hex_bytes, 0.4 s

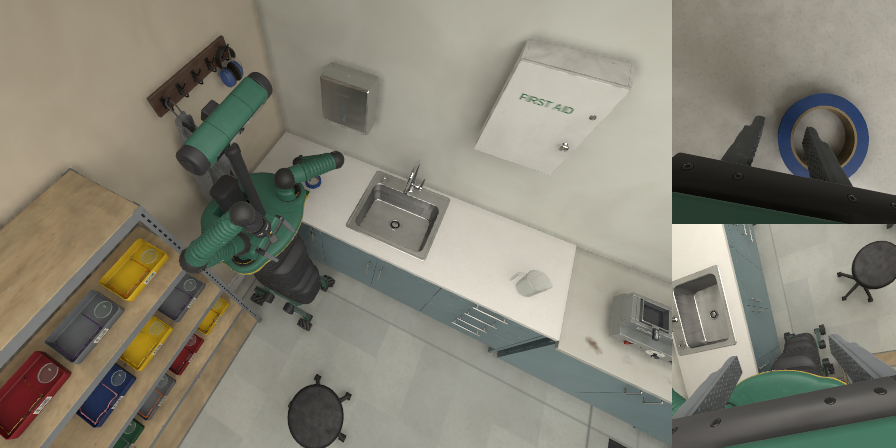R -214 1018 476, 27 96 8, -45 20 -87, 110. L -244 1725 1302, 6 96 27, 98 0 -21, 50. Base. Camera 2669, -2 88 48, 100 2 0

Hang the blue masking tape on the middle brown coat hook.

8008008008008008000007FF8038AF7F68057FE8C4800800800
